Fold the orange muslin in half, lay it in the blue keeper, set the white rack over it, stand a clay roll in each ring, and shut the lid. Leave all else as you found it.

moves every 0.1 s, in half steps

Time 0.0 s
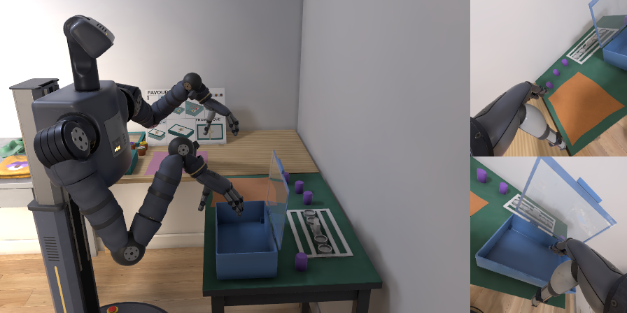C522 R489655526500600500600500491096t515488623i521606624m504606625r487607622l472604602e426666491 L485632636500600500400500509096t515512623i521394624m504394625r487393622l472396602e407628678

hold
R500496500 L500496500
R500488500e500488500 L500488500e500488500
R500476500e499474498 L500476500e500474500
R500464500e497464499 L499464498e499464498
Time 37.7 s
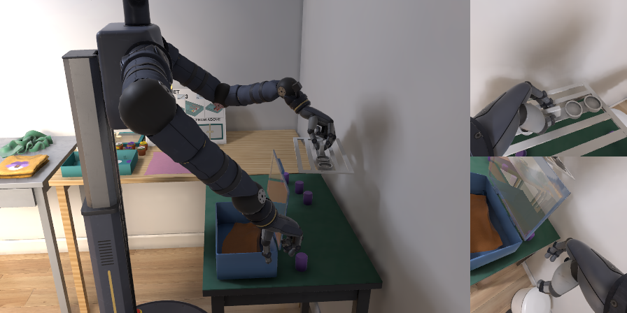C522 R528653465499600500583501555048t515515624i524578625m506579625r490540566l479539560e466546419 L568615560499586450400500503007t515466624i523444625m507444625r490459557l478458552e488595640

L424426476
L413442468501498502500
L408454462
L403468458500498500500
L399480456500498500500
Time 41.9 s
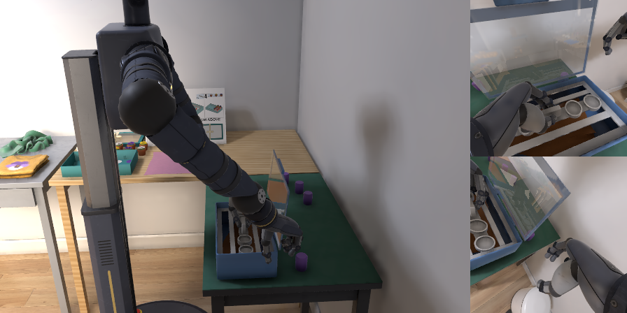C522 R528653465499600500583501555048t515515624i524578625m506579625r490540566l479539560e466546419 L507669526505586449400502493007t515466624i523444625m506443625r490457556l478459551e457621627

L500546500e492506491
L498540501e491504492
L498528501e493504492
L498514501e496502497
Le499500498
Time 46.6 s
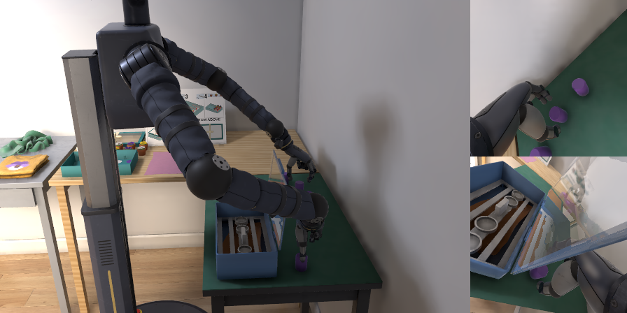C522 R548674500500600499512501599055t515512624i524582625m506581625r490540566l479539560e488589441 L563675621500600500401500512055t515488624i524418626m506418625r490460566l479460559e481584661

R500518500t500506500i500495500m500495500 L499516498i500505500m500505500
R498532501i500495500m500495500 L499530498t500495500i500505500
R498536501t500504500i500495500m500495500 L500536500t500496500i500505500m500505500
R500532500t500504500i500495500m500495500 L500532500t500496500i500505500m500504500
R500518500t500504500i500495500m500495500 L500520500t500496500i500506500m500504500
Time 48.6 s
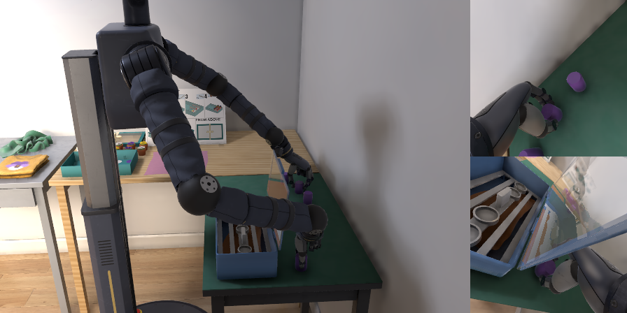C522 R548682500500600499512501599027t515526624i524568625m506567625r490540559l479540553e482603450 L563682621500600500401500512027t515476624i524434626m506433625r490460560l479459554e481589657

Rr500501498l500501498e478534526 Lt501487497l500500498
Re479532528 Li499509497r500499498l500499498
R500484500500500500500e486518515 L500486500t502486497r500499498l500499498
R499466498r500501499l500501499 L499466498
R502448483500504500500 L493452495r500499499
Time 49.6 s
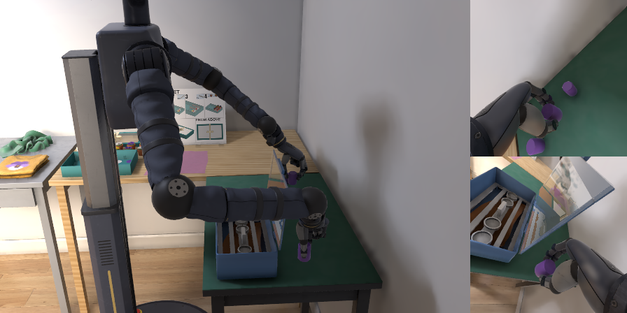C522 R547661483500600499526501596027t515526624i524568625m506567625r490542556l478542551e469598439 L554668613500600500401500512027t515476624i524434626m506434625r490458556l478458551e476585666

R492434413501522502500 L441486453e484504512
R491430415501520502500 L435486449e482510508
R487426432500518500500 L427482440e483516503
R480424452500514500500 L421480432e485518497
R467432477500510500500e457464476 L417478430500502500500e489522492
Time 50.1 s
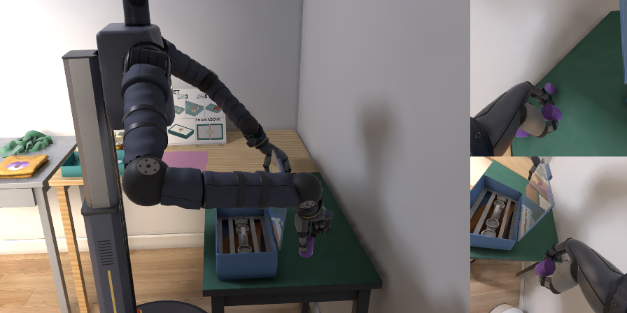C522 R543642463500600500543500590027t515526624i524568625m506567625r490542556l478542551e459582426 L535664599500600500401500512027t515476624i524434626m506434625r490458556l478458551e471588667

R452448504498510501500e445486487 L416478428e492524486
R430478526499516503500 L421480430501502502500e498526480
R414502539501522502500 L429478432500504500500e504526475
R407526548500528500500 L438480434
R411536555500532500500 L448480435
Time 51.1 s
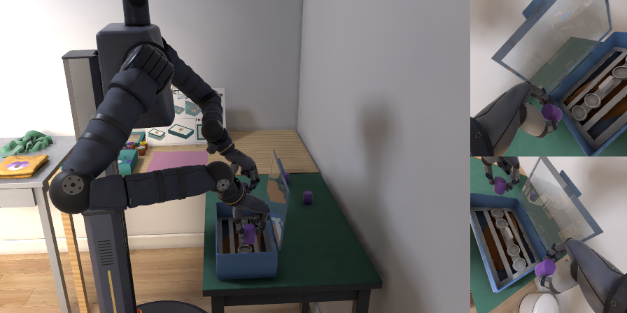C522 R509651488500600500582501557027t515526624i524568625m506567625r490542556l478542551e417598444 L506656561499600500401499515027t515476624i524435626m506434625r490458556l478458551e475604646

R487584553500524500500e465564593 L489554449
R492580534500514500500 L494562469
R496564518500506500500 L497554486500502500500t503484496i499511497
R498540505 L498536497
hold
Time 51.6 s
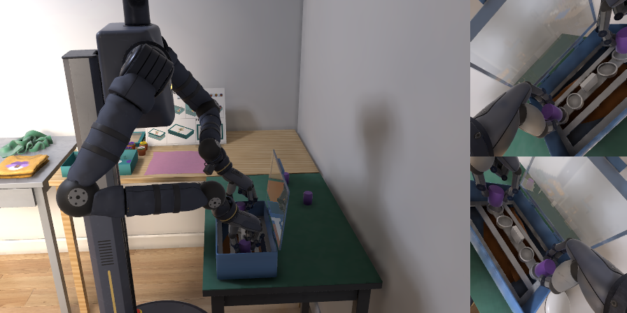C522 R507669497499600500589501546027t515526624i524568625m506567625r490542556l478542551e413608459 L504670554499600500401499515027t515476624i525435626m506434625r490458556l478458551e473609638

hold
hold
R503502501 L503500501
R505506502 L503504498
R504514503 L503512498
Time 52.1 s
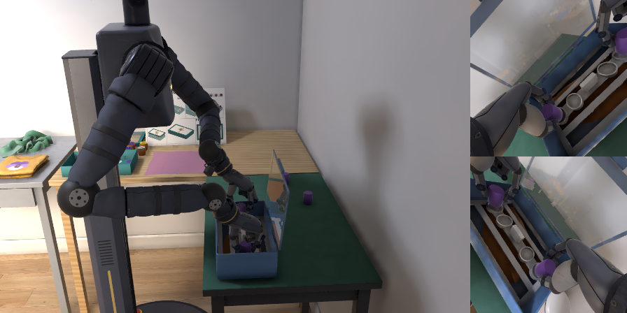C522 R508670497499600500589501546027t515526624i524568625m506567625r490542556l478542551e413609459 L505670553499600500401499515027t515476624i525435626m506434625r490458556l478458551e473610638

R500520500 L502518499
R500520500 L500520500
R500516500 L497516499
R498510501 L498510501
hold
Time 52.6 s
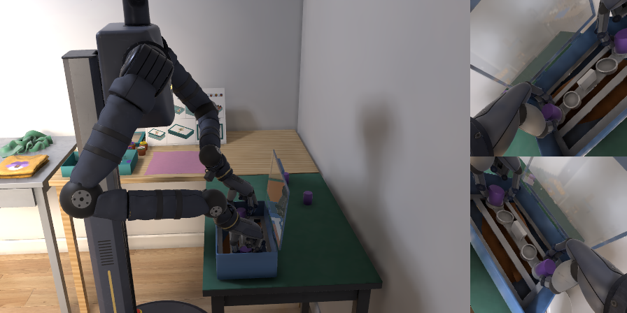C522 R508675497499600500589501546027t515526624i524568625m506567625r490542556l478542551e414609460 L505675553499600500401499515027t515476624i525435626m506434625r490458556l478458551e472611637

hold
R500500500
Rt501511498i499494499m500494499 Lt502488498i498508498m500504499
Rt500504500i500498500m500498500 Lt501496499i499503499m500501499
R500498500t500499500i500501500m500501500 L500498500t500501500i500499500m500499500
Rt500498500i500502500m500502500 Lt500502500i500498500m500498500
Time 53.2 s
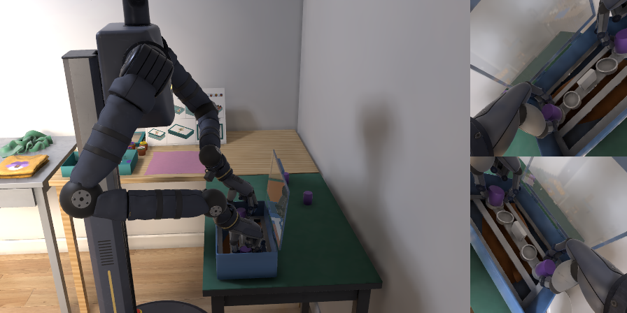C522 R508674497499600500589501546029t515524625i524569625m506568625r490542556l478542551e414609460 L505674553499600500401499515029t516478624i525434626m507433625r490458556l478458551e472611637

Rt500497500i500503500m500503500 Lt500503500i500497500m500497500
Rt500496500i500504500m500504500 Lt500504500i500496500m500496500
R500496500t500489500i500511500m500512500r500500503l500498504 L500496500t500511500i500486500m500488501r500500503l500501501
R500480500m500511500r500499504l500499503 L500480500t500508500m500488501r500501504l501502505e509492504
R501462497499502498500r500498507l501498506 L501462502i499491499m500491500r500502507l500501504e513488507
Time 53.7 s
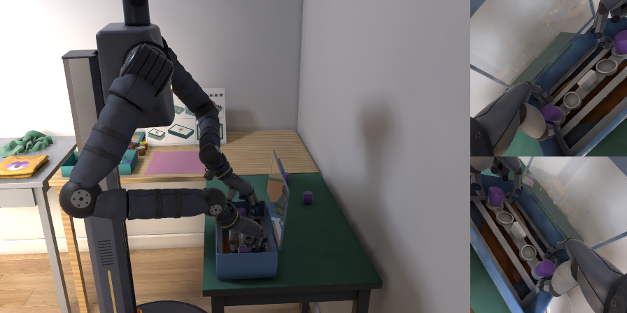C522 R508673497500600500589500546050t515514625i524579625m506579626r490542559l478540553e414609459 L505673553500600500401500515051t515487625i525421626m507422626r490458558l478460553e473610637

R503444489501502497500r500500504l501500503 L501448511499498498500r500501504l500501503e510484517
R509430475503504496500r500500504l500500503 L502444524r500499503l500500502e506482531
R519428448504506491500l500500502 L506456547496496497500r500500502e494478551
R529434426504508486500r500500502 L507474570494494497500r500500502l501500502e480474571
R540438420500508484500r500500502 L513490584493494495500e470468581
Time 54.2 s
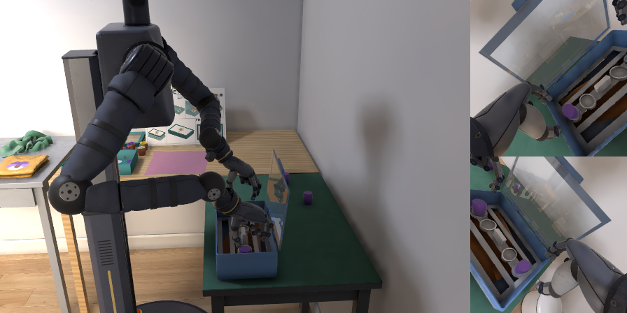C522 R512656487507600502590493542055t515512625i524581625m506581625r490541564l478540558e412602451 L506661563502600497401502512055t515488624i524418625m507418625r490459564l478460557e472605648

R547440425497504486500l501500501 L522500591493492495500r500500502l500500502e466464581
R560438439490500487500r500499501 L532506597495492496500e464460575
R569434456485496490500l500499501 L540510599496492497500r500501501e468456569
R576428480482492492500l500499501 L549512599498492501500
R578426504480488493500 L553510594499492503500l501501501
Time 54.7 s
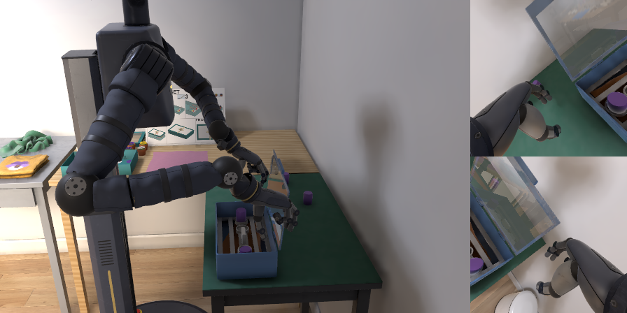C522 R529638472517598493589487544055t515512625i524581625m506581625r490540566l478539560e424597440 L516662588505600493400505505055t515488624i524418625m507418625r490460566l478460559e464594667

R576428529483488494500 L554508587501494502500
R570432548485490494500 L550508580502494499500
R564442565489490492500 L546508573502494499500
R558452578491492492500 L540506567501494502500e501472518
R548468590493492492500e601528533 L536504560501496502500
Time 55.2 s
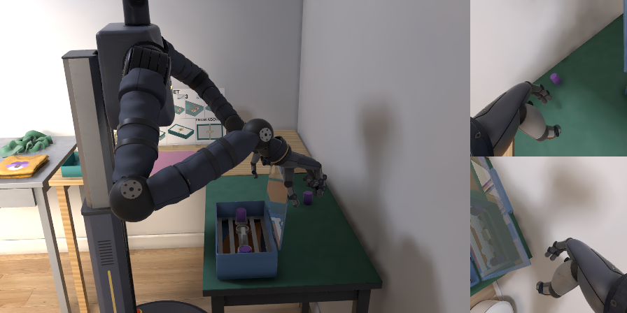C522 R547621485524595482583489554055t515512625i524581625m506581625r490540566l478539560e453598435 L529665609504600494400504500055t515488624i524418625m507418625r490460566l479461560e461586675

R543480600496494493500e592542554 L534504552503498501500
R534492605497494495500e582546568 L530504545503498501500
R529500608497494495500 L526502543
R524508608499494494500 L524500539501498502500
R521514610499496494500 L521500534503498501500
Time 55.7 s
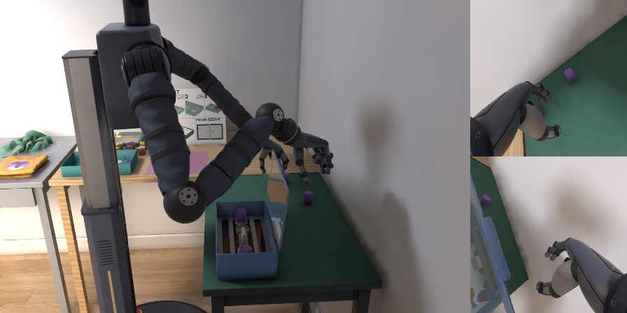C522 R557619513530593480580487559055t515512625i524581625m506581625r490540566l478539560e475609454 L537665621503600496400503498055t515488624i524418625m507418625r490460566l479461560e462581677

R517520608497496495500 L519500530503498501500
R514524607497496495500 L519500530
R514528607500496496500 L518500529501498502500
R511530606500496496500 L517502527
R511534604498496497500 L518502524
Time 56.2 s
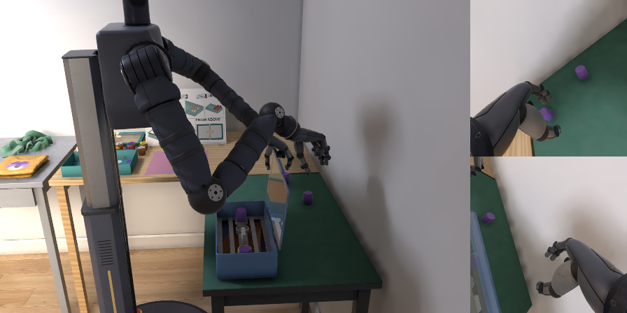C522 R562626542534592479577485562055t515512625i524581625m506581625r490540566l478539560e484617477 L542666630502600497400502496055t515488624i524418625m507418625r490460566l479461560e463579677

R511538604497496495500 L515502523503498501500
R510542603497496495500 L515502523
R509546601500496496500e524494560 L515504523
R507550597500496496500e526490554 L515504523501500502500
R508554592500496496500 L514506522
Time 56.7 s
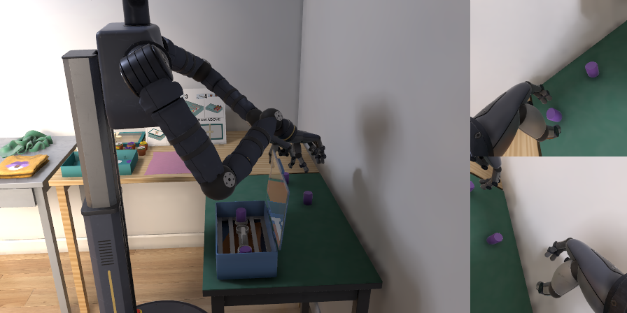C522 R565638570538590477575484565055t515512625i524581625m506581625r490540566l478539560e490618497 L546667636501600499400501495055t515488624i524418625m507418625r490460566l479461560e465578677

R507562590499496498500 L513508518
R505568587499496498500 L511510519501498502500
R504576580500498496500 L510514517
R504586571501498497500e514480557 L511516515
R502594556501498497500e532470541 L508522509
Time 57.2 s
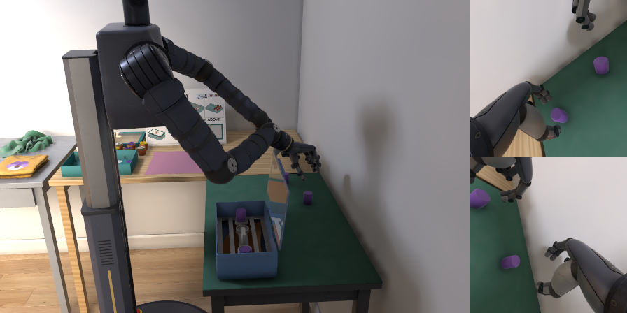C522 R566657593541588477572484567055t515512625i524581625m506581625r490540566l478539560e491615516 L550670641500600499400500495055t515488624i524418625m507418625r490460566l479461560e467579676

R503592537e532468537 L507524508503500501500
R502580520e520476532 L503520505
R501556506e512484521 L501512502
R500530500e505492509
L499502498
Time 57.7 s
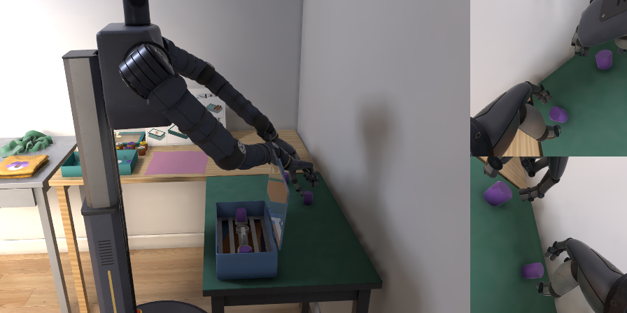C522 R567674599542588477572483567055t515512625i524581625m506581625r490540566l478539560e496609524 L550674642499600500400499495055t515488624i524418625m507418625r490460566l479461560e468581674

hold
R499500498
R499504498t500504500i499496500m500496500 L500502500t500496500i500504500m500504500
R499516498t500505500i499495500m500495500e503496505 L500514500t500495500i500505500m500505500
R499530498t500505500i500495500m500495500e507490512 L499528498i500505500m500505500
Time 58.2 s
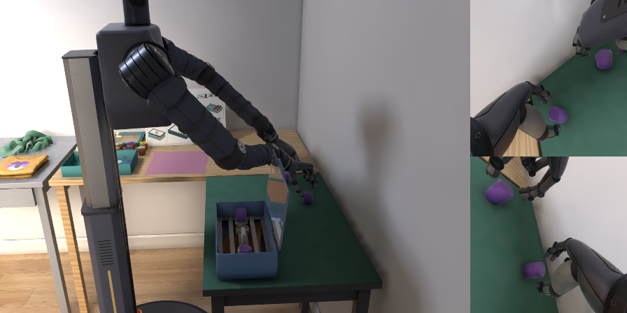C522 R567676598542588477572483567049t515514625i524578625m506578626r490540566l478539560e497609524 L551676642499600500400499495049t515486624i524421625m507421625r490460566l479461560e468582673

R499534498t500504500i500495500m500495500e507488517 L499536498t500496500i500505500m500505500
R499532498t500504500i500495500m500495500e504488519 L502532499t499496500i500504500m500505500
R500518500t500504500i500495500m500495500 L500518500t499496500i500504500m500505500
R500506500t500504500i500495500m500495500 Lt500496500i500504500m500505500
Rt500505500i500495500m500495500 Lt500496500i500504500m500505500
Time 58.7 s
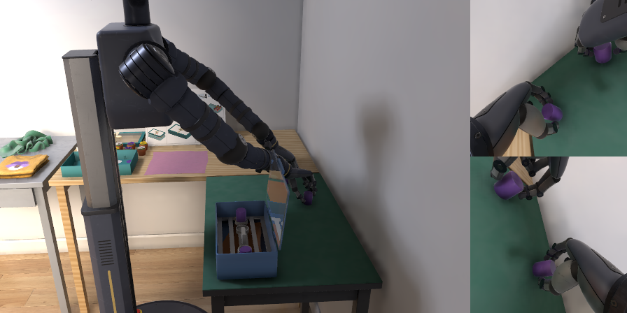C522 R567682598542588478572483567035t515520625i524570625m506571626r490540566l478539560e497607528 L550682642499600500400499495036t515480624i524428625m507429625r490460566l479461560e469585670

Rt500505500i500495500m500494500 Lt500496500i500504500m500505500
Rt500505500i500495500m500494500 L500500500t500495500i500504500m500505500
Rt500503499i500499499m500498499 Lt500495500i500504500m499500500
Rt500510498i499496499m500496498r500500498l501501498 Lt500501500i500504501m500499500
Rt501516496i499494498m500494497r500500497 Lt500494499i500501500m500504499l500500499
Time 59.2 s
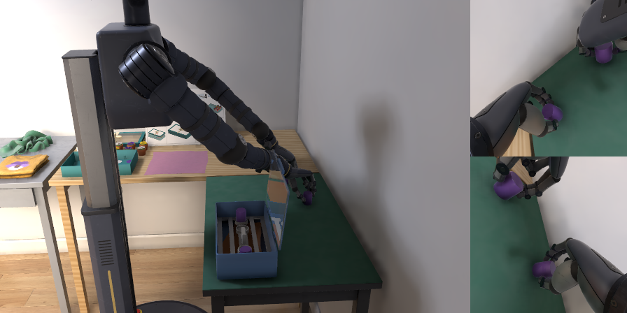C522 R567682598542588478572483567029t515523625i524567625m506568626r490540566l479539559e497607528 L550682642500600500400500495030t515477625i524432626m506432626r490460566l479461560e469585670

R500496500t501516496i499493498m500493497l501500497 L500498500t501488497i499503499m500507498r500500497l500500497
R499478498t501517496i499492498m500491497r500500497l501500497e515496482 L500480500t501489497m500506498l501500497
R495460498t501516496i499492498r500500497e521498468 L498460497t501488497i499504498r500500497
R475450491500502500500r500500497l500500498e515508450 L492448486500502500500t501490498i499505499m500506498r500500497l501499497
R446448482500504500500r500500497l500500498e503518441 L484450475500506500500t500489498e492470523
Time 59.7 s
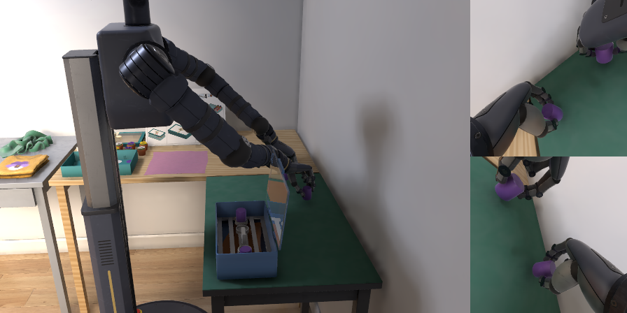C522 R565675598542588477572483567028t515524624i524567625m507567625r490540561l479539555e500607521 L550675641499600500400499495028t515475624i523432625m506433625r490460562l479461556e468582673

R422452471500508500500e491524436 L475456464500510500500r500500497l500500498e490474519
R406460463498510501500r500501497l500501498 L468466456500512500500r500500497l500500498e487486514
R398468461498510501500 L465476451500512500500e488492511
R400470460500510500500 L464480449498514501500
R400474457500510500500r500501499l500501499 L462482445498514501500r500499498l500499498
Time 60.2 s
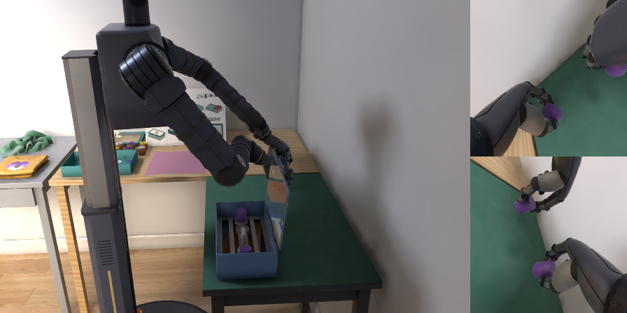C522 R540665588540588475577483561028t515524624i524567625m507567625r490541558l479540552e495614505 L542666629500600500400500506028t515475624i523432625m506433625r490460559l479460553e465578677

R401474455498510501500 L461482439500516500500
R406470447497510499500e468518463 L455480431500518500500
R414466441497510499500r500501499l500501499e472514458 L451476425500520500500r500499499l500499499
R428464433498508501500e477510451 L447474418500522500500
R442466425500508500500e481504442 L445474410500524500500
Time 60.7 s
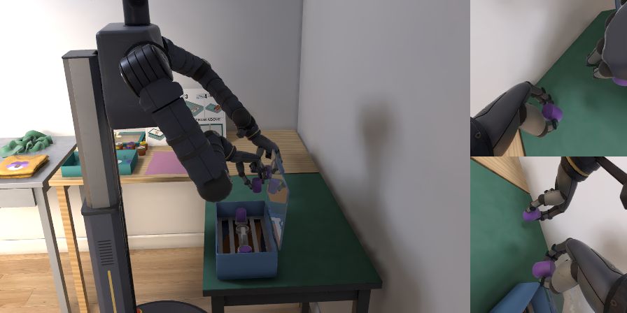C522 R516656574538588471582483555028t515524624i524567625m507567625r490542556l478542551e487619493 L529661610500600500403500523028t515475624i523432625m506433625r490459557l478459551e464578677

R461472414 L444472408500524500500i500505498r499498499
R472484406 L444472405498524501500
R482496398 L446474404499522503500e531514473
R486508393 L448476403501522502500e540516466
R490516393498502501500 L455480399500522500500e545524454
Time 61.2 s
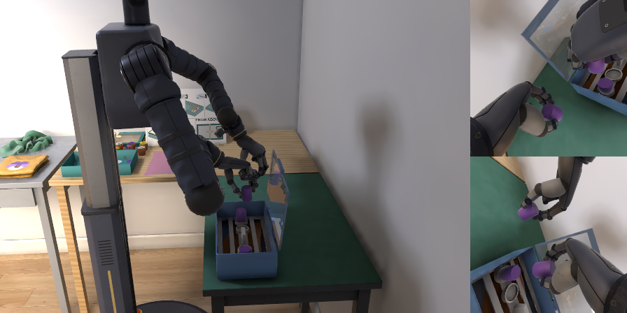C522 R509653548538588471583482553028t515524624i524567625m507567625r490542556l478542551e482615469 L514653585500600500410500543028t515475624i524432625m506433625r490457556l478459551e471582671

R491522395 L463488397500520500500e547532441
R494522400500504500500 L470496393500518500500e549536429
R495522409500506500500 L478504391500516500500t501489497e550536417
R498522419499508498500 L485516391500514500500e544538411
R499528425497508499500 L491528395498512501500e536538409
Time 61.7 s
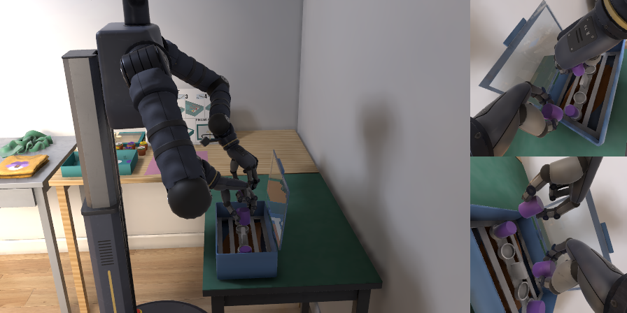C522 R507659522536588469585483550028t515524624i524567625m507567625r490542556l478542551e477602446 L506653556500600501418500557027t515475624i524432625m506433625r490457556l478459551e483592651

R500536438498508501500 L495548409498510501500e519540416
R500544454500508500500 L498562428500508500500t501486497i499506499m499508497e505538428
R499542473 L499562457t501485496i499507498e494532453
R499532489t502517496m499492497r499501499 L499550482499502498500
R499518498 L501528497
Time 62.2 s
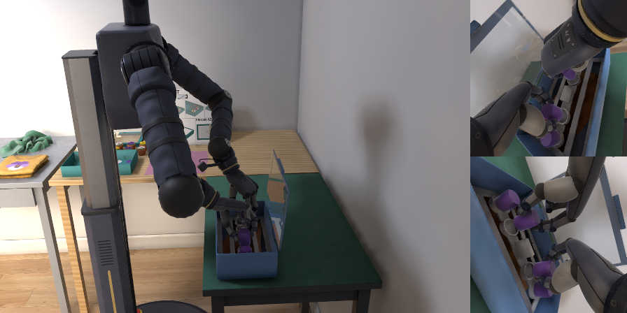C522 R507669511535588467587483545028t515524624i524567625m507567625r490542556l478542551e474599441 L506668540500600501422499562027t515475624i524433625m506433625r490457556l478459551e485601634

hold
Lt501488498i499506499m500507498
L498500501t501490498i499505499m500506498
R500500500501500502500 L498502501
R501502502504500503500 L498512501
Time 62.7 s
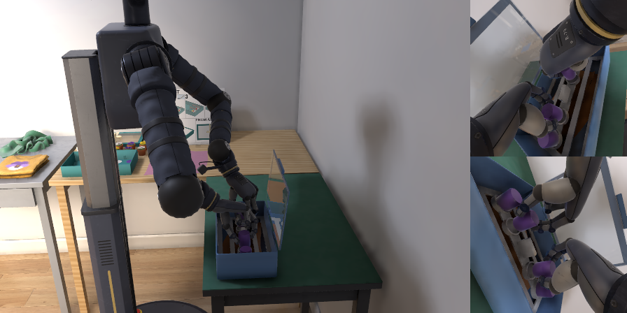C522 R507670511534588467587483545028t516524624i524567625m506567625r490543556l478542551e474599441 L505669540500600500422500562027t515475624i524433625m506433625r490457556l478459551e484601634

R502504503505500504500 L501524502
R502512503505500504500 L500526500
R501518502 L498522501
R500520500 L498512501
R498518501
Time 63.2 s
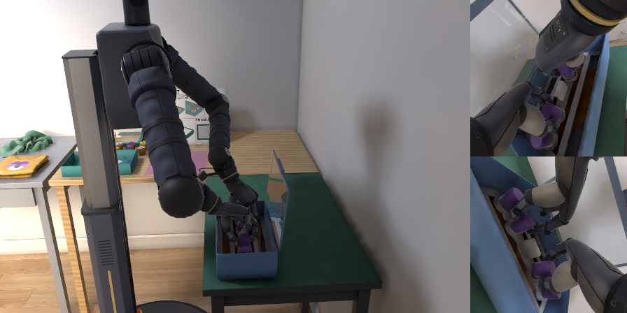C522 R507673512532590469588484545028t516524624i524566625m506567625r490543556l478542551e473599442 L505674540500600500422500562027t515475624i524433625m506433625r490457556l478459551e482603633

Lt500488497i499506499
Lt500487497
Lt501485497i499507499m500507498
Lt501485496i499507498
Rt502513497i499494499m500495498 Lt501488497i499505498m500506498
Rt501504500i500498500m500498500 Lt500496499i500502499m500502499
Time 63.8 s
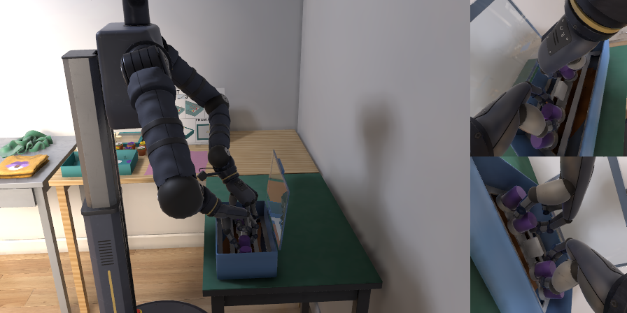C522 R507675512532590469588484545028t515524624i524567625m506567625r490543556l478542551e473600442 L505674540500600500422500562027t515475624i523433625m506433625r490457556l478459551e482604634

R502498499t500499500i500501500m500501500 L501500502t500501500i500499500m500499500
Rt500498500i500502500m500502500 Lt500502500i500498500m500498500
Rt500497500i500503500m500503500 Lt500503500i500497500m500497500
Rt500496500i500504500m500504500 Lt500504500i500496500m500496500
R500496500t500493500i500509500m500509500r500498504l501498503 L499496498t500508500i500492500m500491500r500502504l500501504
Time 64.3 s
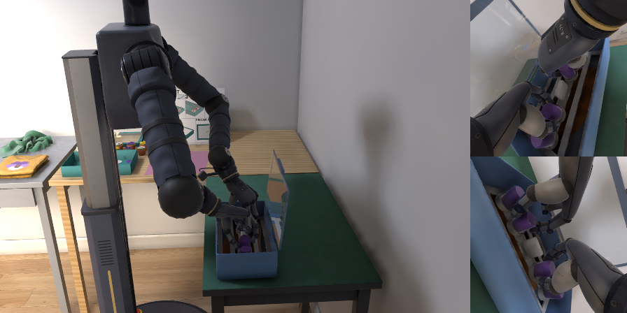C522 R507674512532590470588484545035t515520625i524570625m506570625r490543556l478542551e473600442 L505674540500600500422500562034t515479624i524429625m506430625r490457556l478459551e482603634

R500482500t500495500r500499504l501497504 L499480498t500506500r500501504l500501503
R500462500r500498507l500499504e508486491 L502460499r500502507l501502505e516482507
R500444496498502501500l500499502e510478485 L503436501496498500500m501498500l500500503e520474514
R501438490r500500504l500500502e507474480 L502416499491494500500r500501505l500500503e516472521
R503450477497506504500r500500502 L504402500486490499500r500500502l500500503e510476526
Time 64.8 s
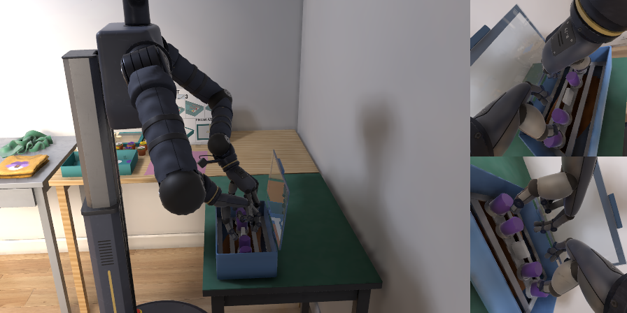C522 R507664511531590469588484544048t515515625i524578625m506578625r490540563l478540556e475595439 L506661540500600497421502561047t515484624i524422625m506422625r490460564l478460557e486599637

R504466466496508505500r500500502l501500502 L508396498479486500500r500500502l501500502e504480528
R504480459497510504500r500500502 L510394497475484500500e501482527
R503488452498512501500r500500502l501500502 L513396495475484500500l501500501
R503492443500514500500 L516398491473484501500
R505492435504514500500 L520398491473482501500l500501501
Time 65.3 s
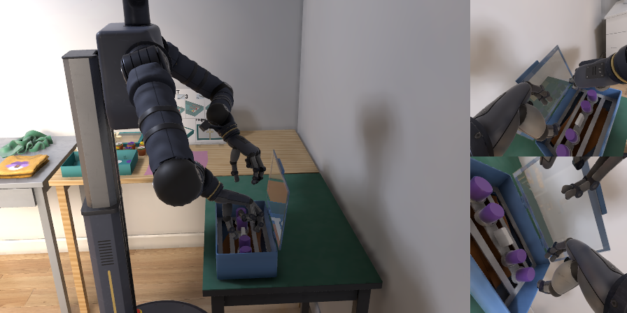C522 R508658499526590464593487535048t515515625i524578625m506578625r490541566l479540559e473586432 L509633538502597475413514547048t515485624i524422625m507422625r490460566l479460559e486595643

R512496424512516500500l500500501 L528402489475482500500e512484500
R522502412517518502500 L537410488479482500500e519480494
R535504402519516505500 L546424488482482501500e518484487
R543500400524512510500 L551442489484482500500e514490485
R551492403526510513500 L555460492487484498500
